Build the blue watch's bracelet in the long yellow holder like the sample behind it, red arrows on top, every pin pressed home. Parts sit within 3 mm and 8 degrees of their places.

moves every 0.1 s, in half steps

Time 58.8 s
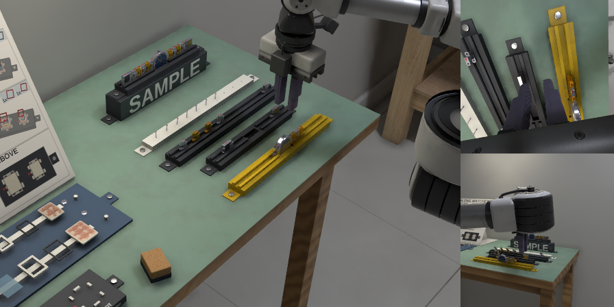C538 R537701542501600501579500438018e627654527

R472500605
R473500601
R474502589
R482510565
R490518541
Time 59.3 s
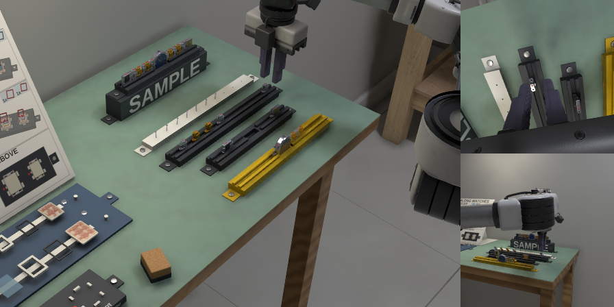C538 R531702563501600501579500438018e616655531

R496516519
hold
hold
hold
R500512500e502500500
R500522500e504504499
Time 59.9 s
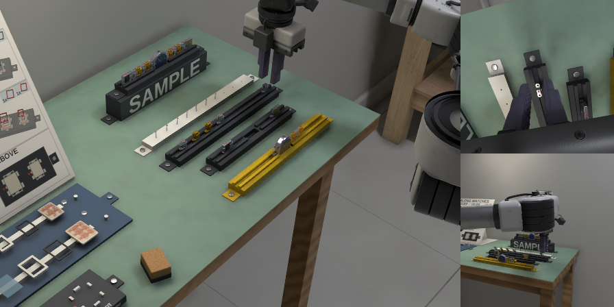C538 R531704565500600501579500438018e615656532

R500524500
R500518500
R500510500
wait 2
R500500500500500500482
hold
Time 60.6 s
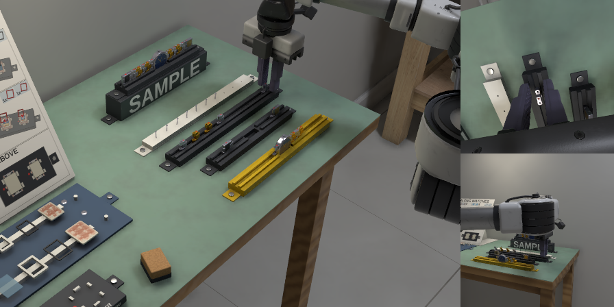C538 R531708565500600501579500438018e615657532

hold
hold
hold
hold
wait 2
R500484500
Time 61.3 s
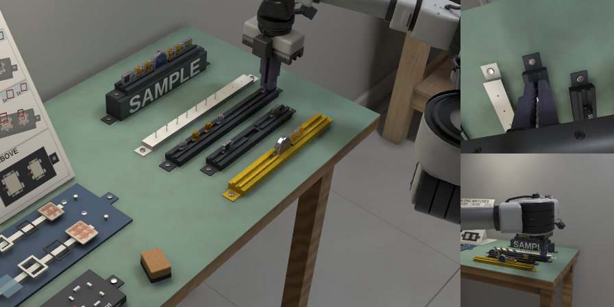C538 R531708565500600501579500438005e615657532

R502470498
R508464486
R517470472
R533480451e542490484
R544490432498500500500e557492477
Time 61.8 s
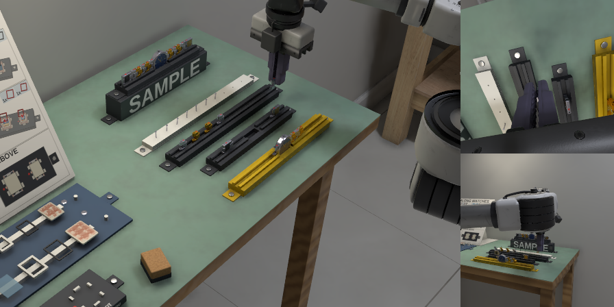C538 R536701558500600502579501438005e620654530

R553496418e566498471
R555498414e567498467
R551502419
R545504428
R532512447
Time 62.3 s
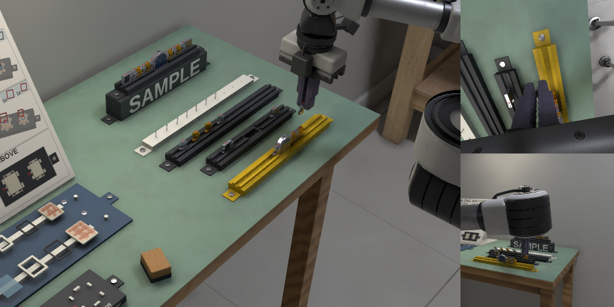C538 R548702539500600501579501438005e635655522

R520520468
R509516486
R503508495
hold
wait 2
R498514500
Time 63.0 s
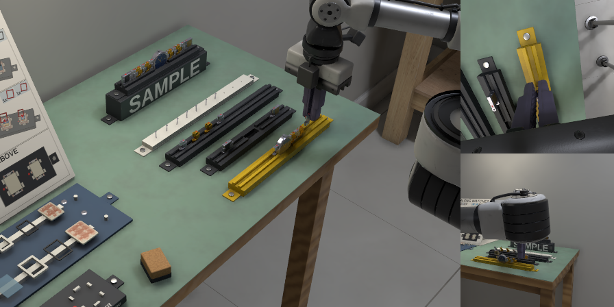C538 R550704536501600501579500438005e639657520

R498526500
R498526498e502504500
R500516498
R497508496
R492502491
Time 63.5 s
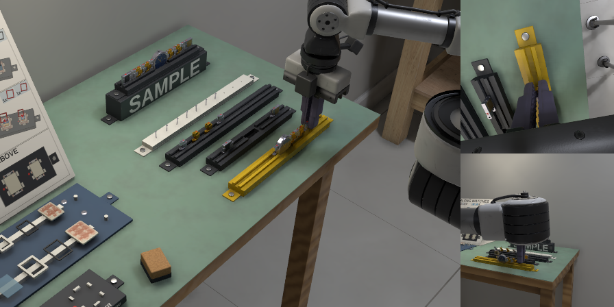C538 R549709535500600501578500438005e639658520

R492500489
R494500491
R497500494
hold
hold
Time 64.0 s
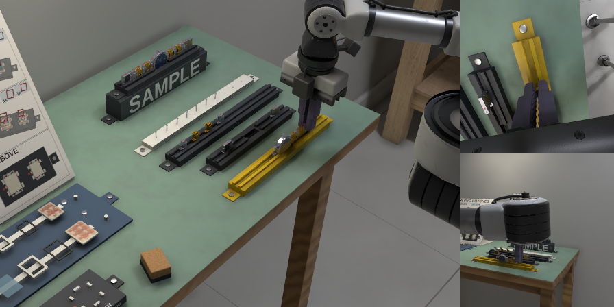C538 R548709534501600501579500438005e638658521

hold
R500500500500500500510
R500500500500500500509
hold
hold
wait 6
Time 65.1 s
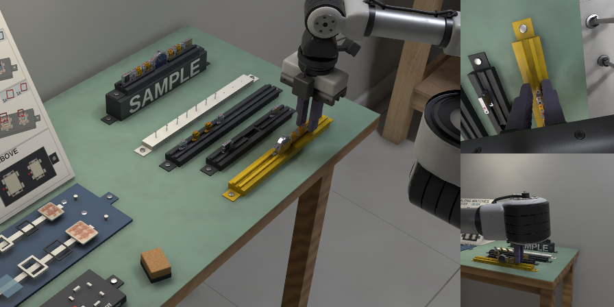C538 R548709534501600501579500438014e638658521

R500482500
R498466500
R485468507
R468482514
R443494530
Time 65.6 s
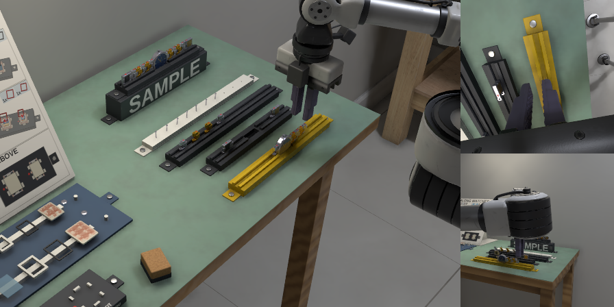C538 R544703536501600501579500438014e635655523

R422498540e422490540
R407500547e408490542
R402498550e401488538
R400500550e399496534
R400502550e399500528
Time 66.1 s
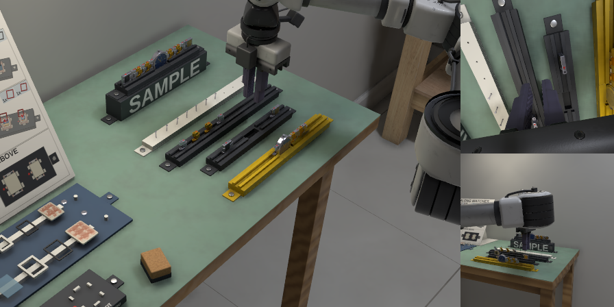C538 R520702547501600500579500438014e612653532

R407504547e404500521
R418510540e417502512
R441516530
R463522519
R485516509
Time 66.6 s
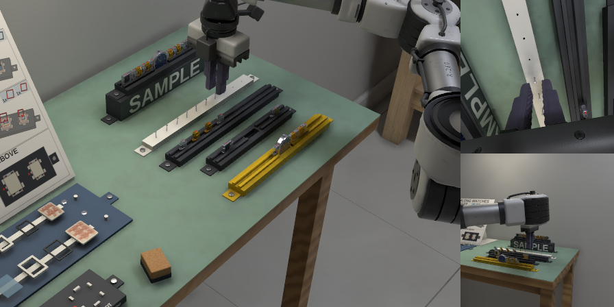C538 R505706555500600500579500438014e594655536

R494508503
hold
hold
R500510500
R500518500
R500520500
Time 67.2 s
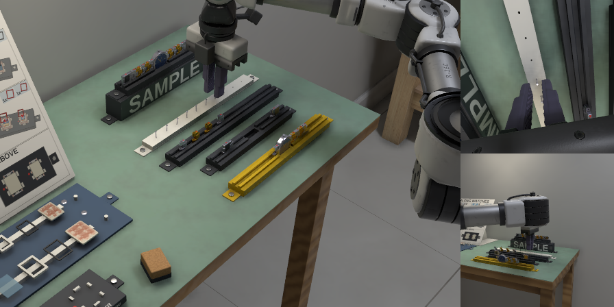C538 R504708555500600501579500438014e593656536

R500514500
hold
hold
hold
R502500500500500500486
hold
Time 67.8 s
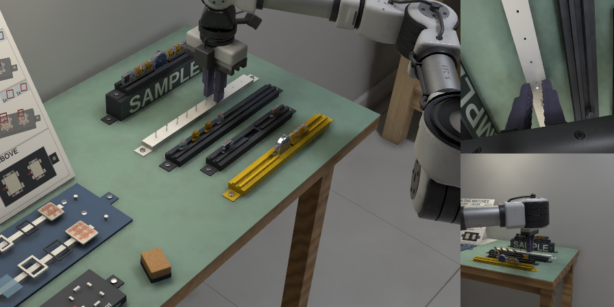C538 R504710555500600501579500438014e593657536

hold
hold
hold
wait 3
R500480500
R502462500
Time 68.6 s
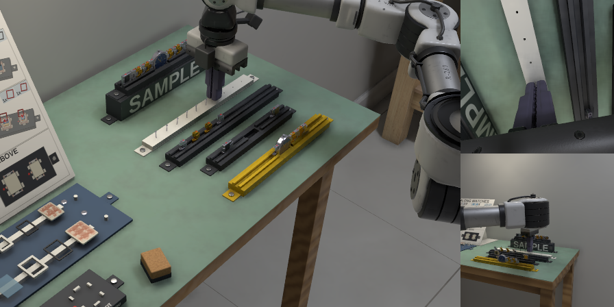C538 R505709555500600501579500438002e593657536

R513458491
R529466482e530480496
R555474467e558482493
R572476453e577482487
R587486444e590490480
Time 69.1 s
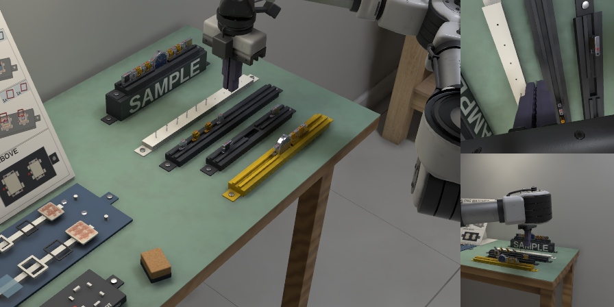C538 R514700549500600501579501438002e604652534

R592494441
R594498441
R592500441e591504466
R585502445e584500463
R576502451
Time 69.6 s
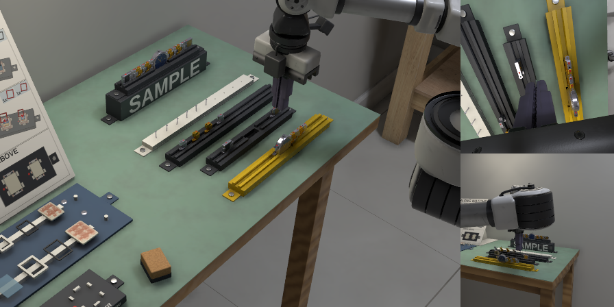C538 R537700535500600501579501438002e627652527

R554502465
R535506479
R515508491
R506508497
hold
